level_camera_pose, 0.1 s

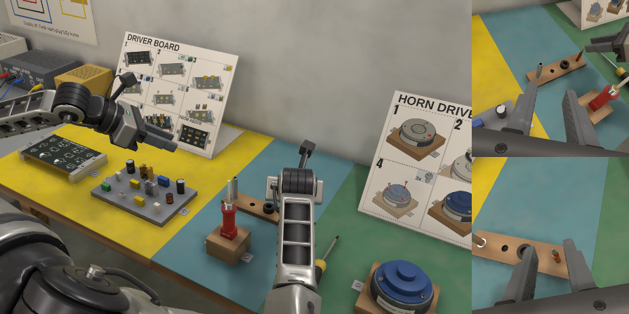R 128 593 752, 9 67 74, 99 0 -12, 30. L -139 475 780, 78 56 27, 32 0 -95, 29. Base. Camera 691, 0 55 84, 100 -1 0
R532648438509567574599500488030 L465619445578556527532500405029 B500500500

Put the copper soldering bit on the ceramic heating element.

R532650438
